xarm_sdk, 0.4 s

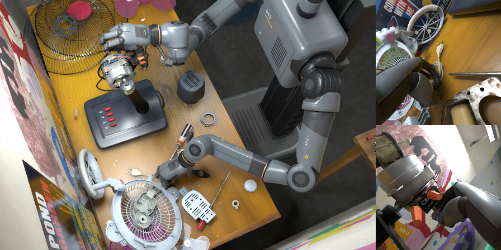R 662 -103 403, 82 -24 -51, 54 4 84, 1, tips 17 38 123, 24 55 124, 6 56 124, -14 43 56. L 586 259 3, 10 27 -96, -99 6 -8, 0, tips 17 -44 107, 25 -53 108, 6 -45 65, -13 -42 58. Base. Camera 675 587 1384, -16 -35 -93, -94 33 4
right.set_servo_cartesian([662.0, -102.6, 402.5, 121.3, 9.5, 79.3])
right.set_gripper_position(8)
right.move_thumb(17.0, 38.2, 123.0)
right.move_index(24.2, 55.0, 124.0)
right.move_middle(5.6, 56.2, 123.7)
right.move_ring(-13.6, 43.1, 56.3)
left.set_servo_cartesian([585.5, 258.9, 3.5, -175.0, 15.9, -91.9])
left.set_gripper_position(0)
left.move_thumb(17.0, -43.6, 107.1)
left.move_index(24.5, -53.4, 107.8)
left.move_middle(5.6, -44.7, 65.4)
left.move_ring(-13.5, -42.1, 58.1)
base.move(0.0, 0.0, 0.0)

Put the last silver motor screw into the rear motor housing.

right.set_servo_cartesian([660.9, -101.5, 403.9, 121.3, 9.3, 79.3])
right.set_gripper_position(0)
right.move_thumb(22.4, 67.4, 108.9)
right.move_index(23.3, 41.0, 117.6)
right.move_middle(5.6, 41.9, 116.2)
right.move_ring(-13.5, 43.1, 56.2)
left.set_servo_cartesian([582.6, 262.5, 8.3, -175.2, 15.8, -92.0])
left.set_gripper_position(1)
left.move_thumb(17.5, -39.6, 107.0)
left.move_index(24.6, -56.0, 107.9)
left.move_middle(5.6, -44.2, 69.8)
left.move_ring(-13.5, -40.6, 62.1)
base.move(-0.1, 0.0, 0.0)
